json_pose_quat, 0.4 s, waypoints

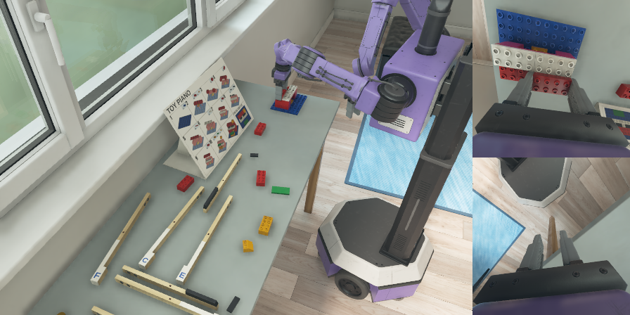R 245 -20 812, 0 0 -100, 41 91 0, 32. L 578 -3 796, 0 0 -100, -21 98 0, 62. Base. Camera -163 1350 1763, 44 -60 -66, -81 -59 -1
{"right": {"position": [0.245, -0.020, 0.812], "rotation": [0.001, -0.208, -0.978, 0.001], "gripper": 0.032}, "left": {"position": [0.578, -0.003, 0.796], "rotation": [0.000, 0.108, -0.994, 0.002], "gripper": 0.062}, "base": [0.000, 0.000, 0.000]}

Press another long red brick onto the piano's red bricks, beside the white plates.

{"right": {"position": [0.246, -0.020, 0.812]}, "left": {"position": [0.578, -0.003, 0.778], "rotation": [0.001, 0.108, -0.994, -0.001], "gripper": 0.052}}
